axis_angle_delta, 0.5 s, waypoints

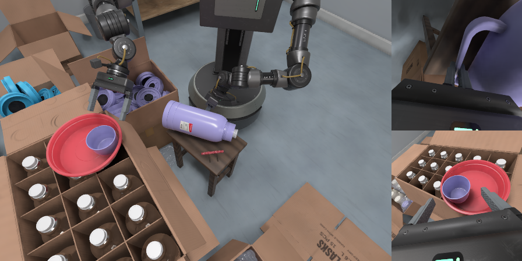R 757 -371 743, 82 -13 -56, -16 -99 0, 110. L 471 -86 446, 35 -41 -85, 89 -15 44, 9. Camera 1130 4 1277, -55 -12 -83, -19 98 -1

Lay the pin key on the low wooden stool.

right position: 0.0 0.0 0.1; rotation: -0.75 -0.55 -0.37 0.1
left position: -0.1 0.1 -2.2; rotation: -0.47 -0.88 -0.02 1.2; gripper: 0.0
